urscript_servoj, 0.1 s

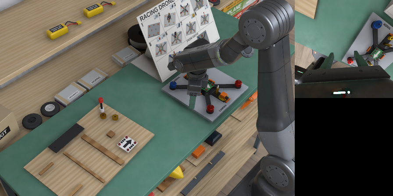R joints 4 32 99 -1 48 -39, 483 -95 969, 1 -1 -100, 59 -81 1, 65. Torso joints 497. Base. Camera -73 733 2004, 47 -50 -73, -72 -70 1
servoj([0.0646, 0.5626, 1.7283, -0.0128, 0.8418, -0.6828])
rq_move(104)
set_torso([0.497])
set_base([0.000, 0.000, 0.0000])

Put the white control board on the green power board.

servoj([-0.0757, 0.5726, 1.7085, -0.0029, 0.8523, -0.7847])
rq_move(100)
